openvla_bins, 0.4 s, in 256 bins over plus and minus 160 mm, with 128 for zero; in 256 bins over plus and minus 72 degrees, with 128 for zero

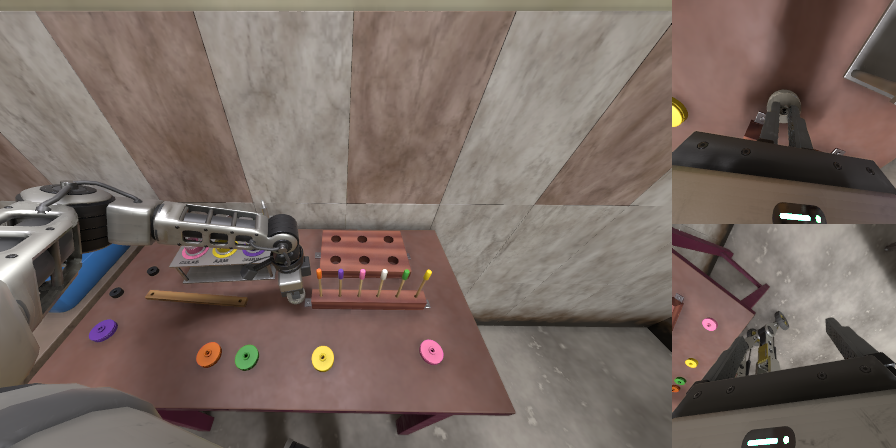R 449 195 216, 0 73 68, 81 40 -43, 110. L -104 172 575, 0 73 68, -20 -67 72, 13. Base. Camera 1342, 0 -73 -68

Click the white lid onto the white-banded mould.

128 128 128 128 128 128 255 118 92 102 128 128 128 14 128 128 128
